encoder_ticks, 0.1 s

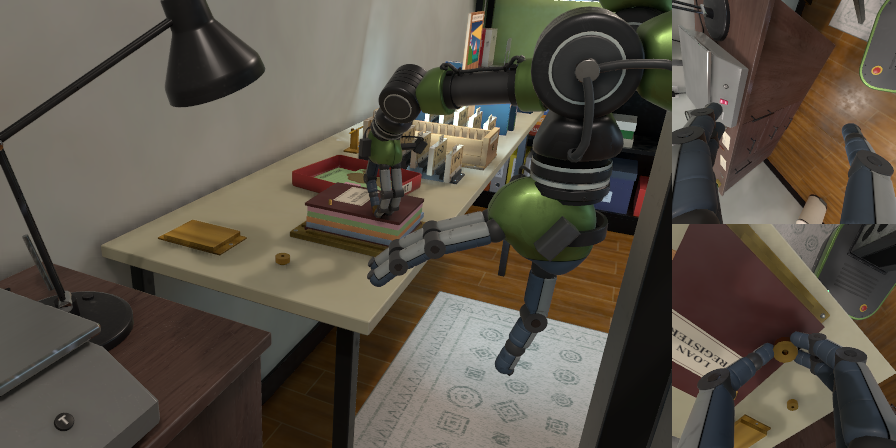R joints 30 -24 103 -27 -48 -134, 290 -368 889, -1 1 -100, -45 89 1, 17, tips 0 -18 145, 12 15 146, -12 17 146. L joints -14 -49 136 1 -91 14, 232 219 1014, 59 -1 -81, -81 0 -59, 126, tips 0 75 145, 12 -74 147, -12 -74 147. Torso joints 826. Base. Camera 306 674 1286, 6 -92 -39, -100 -8 3
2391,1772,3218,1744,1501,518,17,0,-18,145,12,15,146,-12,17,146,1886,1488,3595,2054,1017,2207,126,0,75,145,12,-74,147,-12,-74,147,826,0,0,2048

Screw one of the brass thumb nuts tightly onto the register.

2325,1816,3188,1605,1262,910,2,0,-10,142,12,10,144,-12,9,144,1886,1488,3595,2054,1017,2207,126,0,75,145,12,-74,147,-12,-74,147,826,0,0,2048
